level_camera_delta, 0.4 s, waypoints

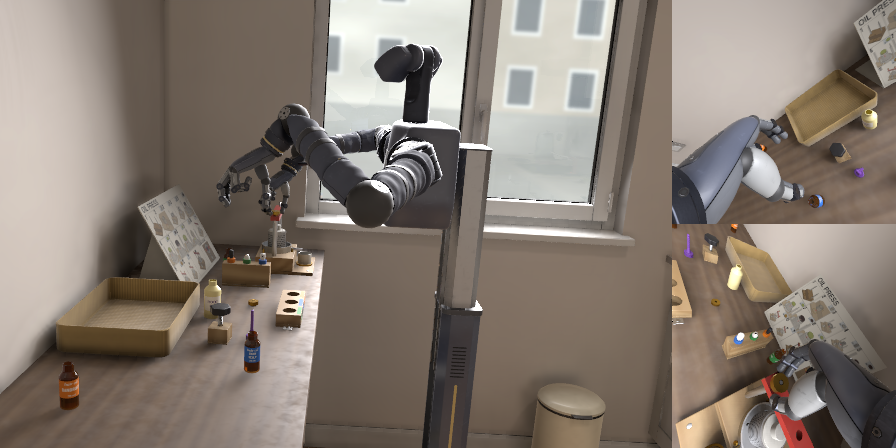R -177 465 2215, 0 100 1, -81 1 -58, 35, tips 15 22 125, 24 71 125, 6 72 126, -10 40 66, -21 39 59. L -193 307 1545, 0 100 0, 100 0 2, 73, tips 15 -3 125, 24 -91 126, 7 -91 125, -10 -40 66, -22 -39 60. Base. Camera 682, 1 22 98, 100 -6 0

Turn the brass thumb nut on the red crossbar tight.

R499500500500420500499t500500500i500500500m500500500r500500500l500500500 L500500500500500500501t500501500i500500500m500500500r500500500l500500500
